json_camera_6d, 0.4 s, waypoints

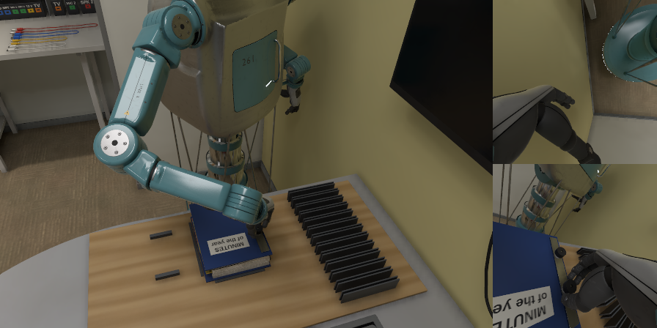R 30 164 956, -1 75 66, 51 -56 65, 28, tips 15 25 124, 24 68 125, 7 68 125. L 136 -255 1522, -54 3 84, -64 -67 -39, 96, tips 15 12 123, 21 -106 124, 4 -106 125. Base. Camera 1592, 2 -75 -66
{"right": {"position": [0.030, 0.164, 0.956], "rotation": [-0.859, -0.346, 0.378, 0.512, -0.560, 0.651], "gripper": 0.028, "thumb": [0.015, 0.025, 0.124], "index": [0.024, 0.068, 0.125], "middle": [0.007, 0.068, 0.125]}, "left": {"position": [0.136, -0.255, 1.522], "rotation": [-0.549, 0.742, -0.385, -0.635, -0.669, -0.385], "gripper": 0.096, "thumb": [0.015, 0.012, 0.123], "index": [0.021, -0.106, 0.124], "middle": [0.004, -0.106, 0.125]}, "base": [0.000, 0.000, 0.000]}

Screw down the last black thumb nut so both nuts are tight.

{"right": {"position": [0.031, 0.163, 0.956], "rotation": [-0.951, 0.193, -0.243, -0.310, -0.630, 0.712], "gripper": 0.018, "thumb": [0.015, 0.031, 0.124], "index": [0.024, 0.064, 0.125], "middle": [0.007, 0.064, 0.125]}, "left": {"position": [0.136, -0.255, 1.522], "rotation": [-0.548, 0.742, -0.385, -0.637, -0.669, -0.384], "gripper": 0.096, "thumb": [0.015, 0.012, 0.123], "index": [0.021, -0.106, 0.124], "middle": [0.004, -0.106, 0.125]}, "base": [0.000, 0.000, 0.000]}
